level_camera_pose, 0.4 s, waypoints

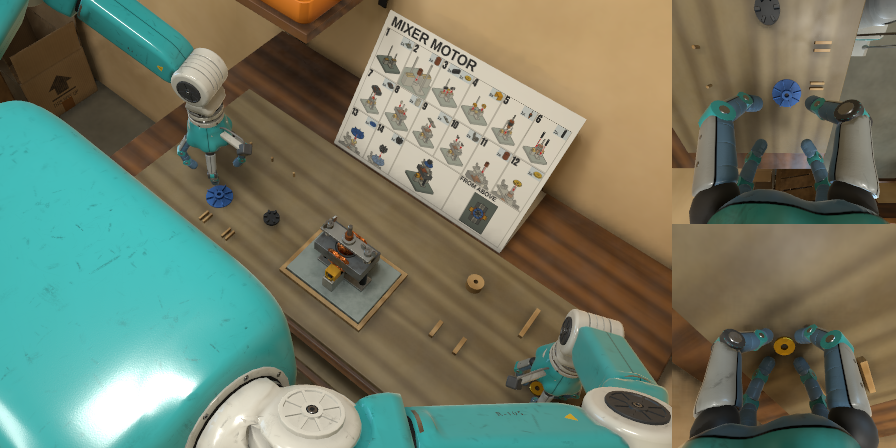R 401 1007 339, 0 100 1, 42 -1 91, 37, tips 0 -25 123, 24 0 123, 0 25 123, -24 0 123. L -174 914 721, 0 100 0, 10 0 -100, 64, tips 0 39 123, 39 0 123, 0 -38 123, -39 0 123. Base. Camera 1034, 5 84 54, 100 -6 0
R600752335500600501542499591037t500500500i500500500m500500500r500500500 L457729430500600500510500400064t500500500i500500500m500500500r500500500 B500500500

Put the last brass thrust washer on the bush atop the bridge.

R600752335500600501542499591027t500506500i495500500m500495500r504500500 L457728430500600500510500400063r501500500
